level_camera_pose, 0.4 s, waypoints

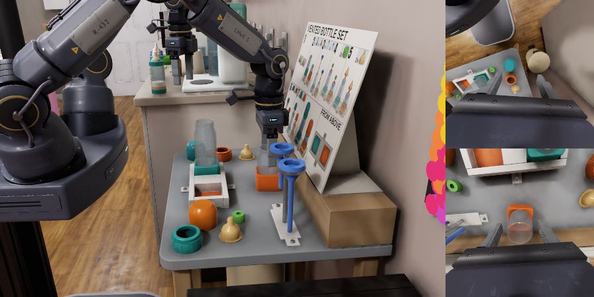R 100 348 851, 0 100 0, -7 0 100, 76. L -124 200 1115, 0 100 0, 34 0 94, 75. Base. Camera 432, -1 36 93, 100 3 0
R525587463500600500493500600076 L469550529500600500534500594075 B500500500

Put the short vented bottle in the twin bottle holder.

R525591463500600500493500600044
